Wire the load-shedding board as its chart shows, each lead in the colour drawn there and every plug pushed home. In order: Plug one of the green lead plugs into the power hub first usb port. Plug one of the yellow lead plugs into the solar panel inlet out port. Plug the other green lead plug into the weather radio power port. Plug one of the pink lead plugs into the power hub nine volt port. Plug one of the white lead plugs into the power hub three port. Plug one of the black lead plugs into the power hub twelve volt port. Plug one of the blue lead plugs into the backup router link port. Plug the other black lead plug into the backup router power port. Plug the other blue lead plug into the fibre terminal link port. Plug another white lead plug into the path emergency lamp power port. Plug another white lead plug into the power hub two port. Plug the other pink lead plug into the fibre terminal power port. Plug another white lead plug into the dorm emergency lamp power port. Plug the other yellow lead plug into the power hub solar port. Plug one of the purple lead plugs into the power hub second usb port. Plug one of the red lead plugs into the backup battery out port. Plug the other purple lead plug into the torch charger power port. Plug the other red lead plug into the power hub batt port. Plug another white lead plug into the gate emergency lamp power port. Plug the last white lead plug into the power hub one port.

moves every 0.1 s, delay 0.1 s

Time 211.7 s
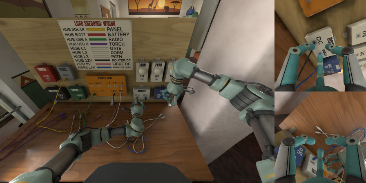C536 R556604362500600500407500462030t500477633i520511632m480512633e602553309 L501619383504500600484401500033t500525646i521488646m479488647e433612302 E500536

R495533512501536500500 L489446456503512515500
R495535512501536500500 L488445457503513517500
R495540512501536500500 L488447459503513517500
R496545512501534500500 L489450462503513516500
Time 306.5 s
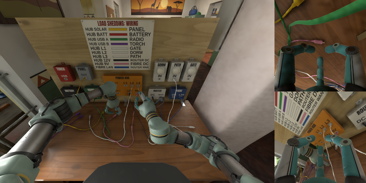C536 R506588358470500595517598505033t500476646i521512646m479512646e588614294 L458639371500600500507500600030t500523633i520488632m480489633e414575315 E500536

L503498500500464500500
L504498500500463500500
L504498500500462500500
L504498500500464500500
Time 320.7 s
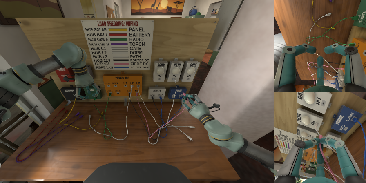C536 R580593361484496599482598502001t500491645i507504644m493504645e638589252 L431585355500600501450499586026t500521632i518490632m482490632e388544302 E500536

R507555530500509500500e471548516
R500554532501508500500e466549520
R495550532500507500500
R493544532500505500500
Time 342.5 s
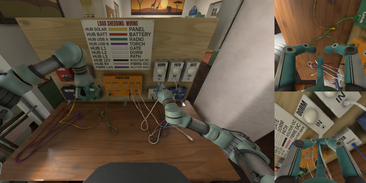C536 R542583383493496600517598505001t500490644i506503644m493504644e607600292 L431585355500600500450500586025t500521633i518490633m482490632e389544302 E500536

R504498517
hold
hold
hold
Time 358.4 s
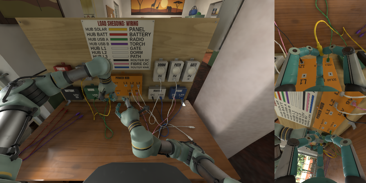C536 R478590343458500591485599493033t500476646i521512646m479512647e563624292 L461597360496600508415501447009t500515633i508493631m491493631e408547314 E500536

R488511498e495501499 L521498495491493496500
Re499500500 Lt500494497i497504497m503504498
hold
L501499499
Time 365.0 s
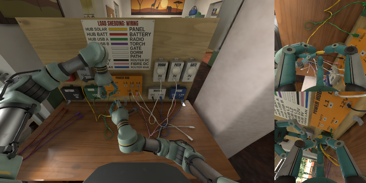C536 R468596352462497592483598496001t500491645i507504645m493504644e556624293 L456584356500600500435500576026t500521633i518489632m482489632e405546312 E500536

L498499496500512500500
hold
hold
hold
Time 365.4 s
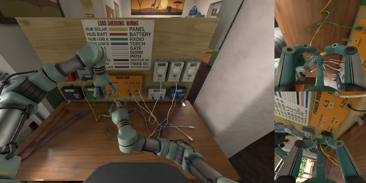C536 R468596352462497592483598496001t500491645i507504645m493504644e556623293 L455585355500600500450500587026t500521633i518489632m482489632e404546312 E500536

B500501500
B500506500
L501498499 B500515500
B500527501
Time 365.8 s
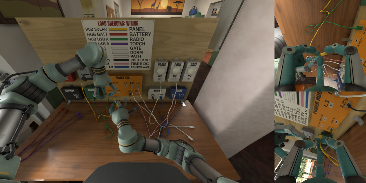C536 R468595352462497592482598496001t500491645i507504645m493504644e553623293 L454584355499600500450500587026t500521633i518489632m482489632e401546312 E500536

B500537501
B500546501
B500553501
B500558501
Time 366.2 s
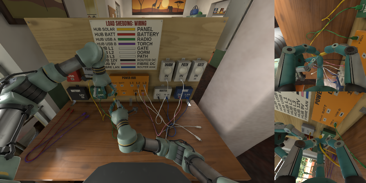C536 R468595352462497592483598496001t500491645i507504645m493504644e551623293 L454584355500600500450500587026t500521633i518489632m482489632e399546311 E500536

B500560501
B500560501
B500558501
B500554501
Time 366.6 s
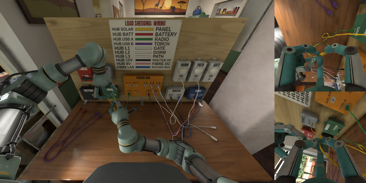C536 R468596352462497592483598496001t500491645i507504645m493504644e556623293 L455584355500600500450500587026t500521633i518489632m482489632e404546312 E500536

B500548501
B501541501
B501531500
B500520500
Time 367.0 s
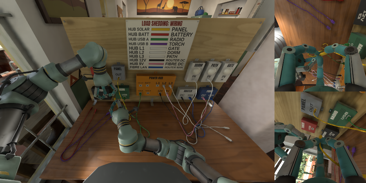C536 R469596352462497592483598496001t500491645i507504645m493504644e556624293 L456584355500600500450500587026t500521633i518489632m482489632e404546312 E500536

hold
R504498498501500501500
hold
hold
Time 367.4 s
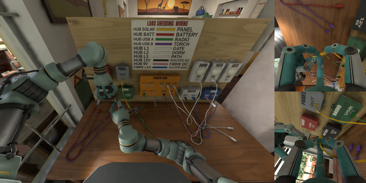C536 R470595352462497592483598496001t500491645i507504645m493504644e558624293 L456584355500600500450500587026t500521633i518489632m482489632e405546312 E500536

hold
hold
hold
hold
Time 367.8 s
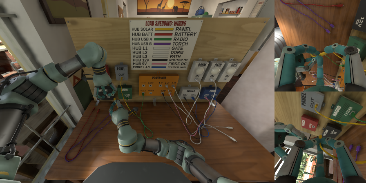C536 R468596352462496592482598497001t500491645i507504645m493504644e556624293 L455585355500600500450500587026t500521633i518489632m482489632e404546312 E500536

hold
hold
hold
hold
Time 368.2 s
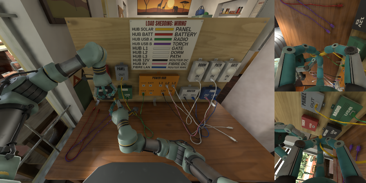C536 R468596352462496592482598497001t500491645i507504645m493504644e556624293 L455584355500600500450500587026t500521633i518489632m482489632e403546312 E500536

R509498504500502500500
R519498509500505500500
R532498516500509500500
R541498521500511500500
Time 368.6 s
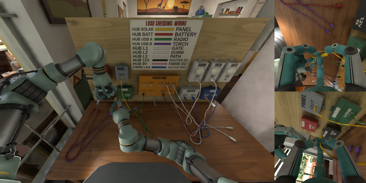C536 R472596354465496594482598497001t500491645i507504645m493504644e558624293 L455584355500600500450500587026t500521633i518489632m482489632e404546312 E500536

R549498526500513500500
R552498529500514500500
R554499530500515500500
R554499530500515500500
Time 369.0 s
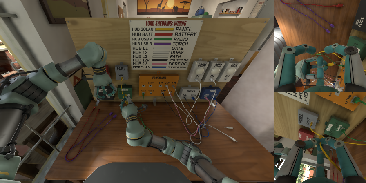C536 R488595364479496598482598500001t500491645i507504645m493504644e565624292 L455584355500600500450500587026t500521633i518489632m482489632e404546312 E500536

R553499530501515500500
R550499531501514500500e517492505
R542501533500512500500
R532503533500509500500
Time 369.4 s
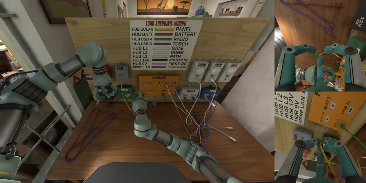C536 R506596375496496600483598503001t500491645i507504645m493504644e571622293 L455584355500600500450500587026t500521633i518489632m482489632e403546312 E500536

R519505530
R509506525
R503504515
hold
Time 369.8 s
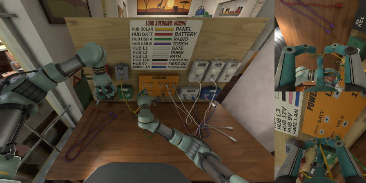C536 R513598385502496600483598504001t500491645i507504645m493504644e572619295 L455584355500600500450500587026t500521633i518489632m482489632e403546311 E500536

hold
hold
R500498499
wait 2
R500498499
hold
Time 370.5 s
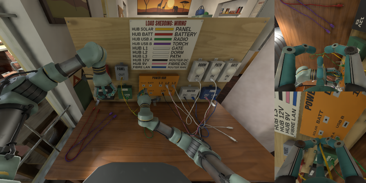C536 R513598386502496600483598504001t500491645i507504645m493504644e572619296 L455584355500600500450500587026t500521633i518489632m482489632e403546311 E500536

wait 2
R501498505501501500500
R501498511501502500500
R501498513
R501498511500502500500
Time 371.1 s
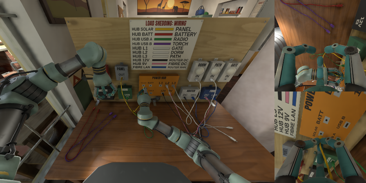C536 R513598388504496600483598505001t500491645i507504645m493504644e571618297 L455584355500600500450500587026t500521633i518489632m482489632e403546312 E500536

R501498509
R500499507
R501499504
hold
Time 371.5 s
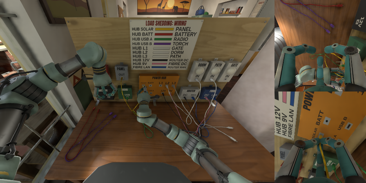C536 R513598392505496600483598505001t500491645i507504645m493504644e569617298 L455584355500600500450500587026t500521633i518489632m482489632e403546312 E500536

hold
hold
R501499503
R501499506
R501498508
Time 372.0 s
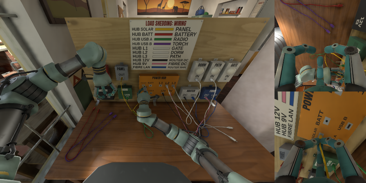C536 R513598393505496600483598505001t500491645i507504645m493504644e569616299 L455584355500600500450500587026t500521633i518489632m482489632e404546312 E500536

R502498510
R502499511
R502500512
hold
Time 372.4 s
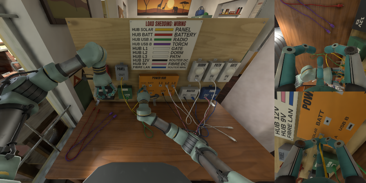C536 R513598395505496600483598505001t500491645i507504644m493504644e569615301 L455584355500600500450500587026t500521633i518489632m482489632e404546313 E500536

hold
R502498503
R502498499
R502498496
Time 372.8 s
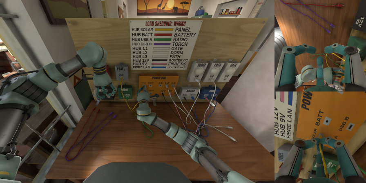C536 R513598395505496600483598505001t500491645i507504644m493504644e569615300 L455584355500600500450500587026t500521633i518489632m482489632e404546313 E500536

R501499495
R501498495
hold
Rt500509495i489494493m510495494
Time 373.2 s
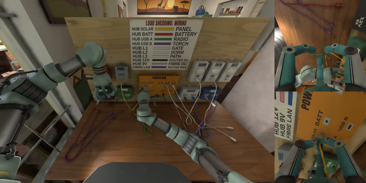C536 R513598393505496600483598505001t500491645i507504644m493504644e569616299 L455584355500600500450500587026t500521633i518489632m482489632e404546311 E500536

Rt500510495i487493492m512494493
Rt500512493i485491490m514493491
Rt500513492i483490488m516492489
Rt500511493i485492490m513493491
R500498498t500501497i496498496m503499497
R500498499t500489501i509505501m491506502
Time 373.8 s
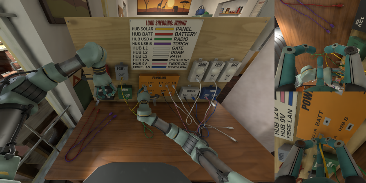C536 R513598393505496600483598505001t500491645i507504645m493504644e569616298 L455584354500600500450500587026t500521633i518489632m482489632e403546311 E500536

Rt500485502i514508502m487508503
R500496494t500486502i515509502m486509503
R501492486t500493501i509505502m492505502
R502485475i503502500m497502500
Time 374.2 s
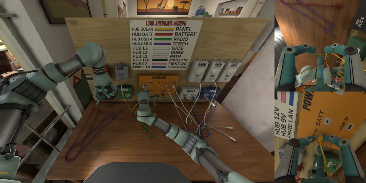C536 R513597393505496600483598505031t500476646i520512646m480511647e569616299 L455584355500600500450500587026t500521633i518489632m482489632e403546312 E500536

R504476465500499499500
R513474457500496496500t500501500i499500500e525502491
R526477454501491491500
R538484453501487487500
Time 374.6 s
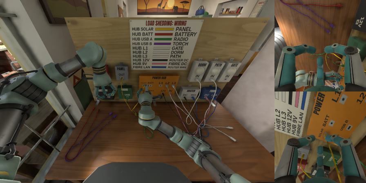C536 R516590379500496600487599504033t500476647i521512646m479512646e577618295 L455584355500600500450500587026t500521633i518489632m482489632e404546311 E500536

R547491455501484483500
R549495458500483482500
R548497462500483483500
R540498467500485486500
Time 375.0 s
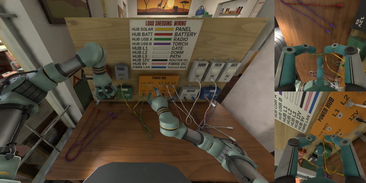C536 R529588366483496598504600504032t500476647i521512647m479512646e599612289 L455584355500600500450500587026t500521633i518489632m482489632e403546312 E500536

R532498474500488489500
R520498482500492492500
hold
R503498496
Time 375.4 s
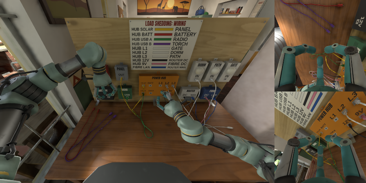C536 R539587358470500595516599505032t500476647i521512647m479512646e622598277 L455584355500600500450500587026t500521633i518489632m482489632e403546312 E500536

hold
hold
hold
R492499506 L499507502500497500500t500504499i504498500m496498500
R482499513 L497517507500493500500t500505499i505498500
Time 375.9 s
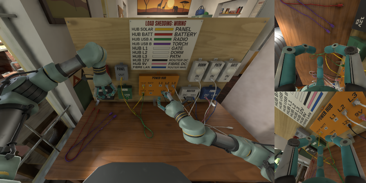C536 R540587358469500595516599505032t500476647i521512647m479512646e622597277 L455584355500600500450500587026t500521633i518489632m482489632e403547312 E500536

R468499522 L495531515500487500500t500504500
R457499526 L494540520500483500500m498499500
R446499519 L493548524500481500500
R441498507 L492552524501480500500
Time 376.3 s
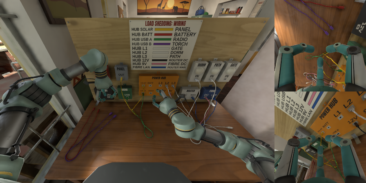C536 R529588366469500595516599505032t500476647i521512647m479512646e609602288 L453595360500600499437500578035t500526633i522487632m478487633e405555313 E500536

R443498489500499500500 L492554524501480500500
R451498476 L493555523501481500500
R463498472 L495556522501485500500e520543503
R474498476 L497557520501488500500
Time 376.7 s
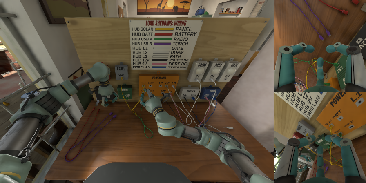C536 R512587363468500595516599505032t500476647i521512647m479512646e596608294 L451612368500600499423500563036t500526633i523487632m478487633e408565314 E500536

R485498485 L499555517501493500500
L500550514
L500539510
L500528507
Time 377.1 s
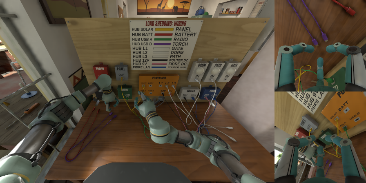C536 R505588358468500595516599505032t500476647i521512647m479512646e588613295 L450634375500600499416500555036t500526633i523487632m478487633e416580314 E500536

L500516504
hold
hold
hold
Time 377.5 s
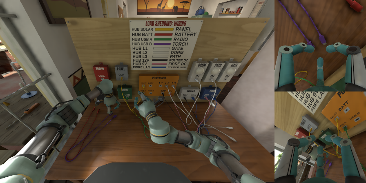C536 R505587357468500595516599506032t500476647i521512647m479512646e588613295 L450640377500600500416500555036t500526633i523487632m478487633e418582314 E500536

hold
L496508498
L493519497500501500500
L492527497
L493528498
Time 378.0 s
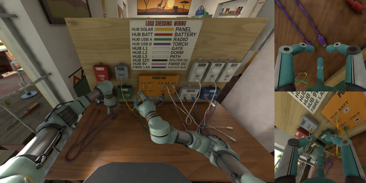C536 R505587358468500595516599506032t500476647i521512647m479512646e588613295 L449644377500600500417500555036t500526633i523487632m478487633e418585313 E500536

L496523498
L499517498
L500509498
hold
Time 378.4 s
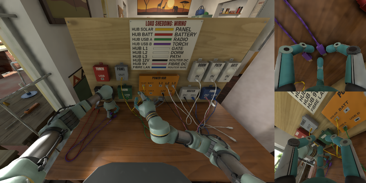C536 R505587358468500595516599506032t500476647i521512647m479512646e588613295 L448652377500600500417500556036t500526633i523487632m478487632e419589312 E500536

hold
Lt500495500i497502500m503502500
Li496502500m504502500
Lt500495500
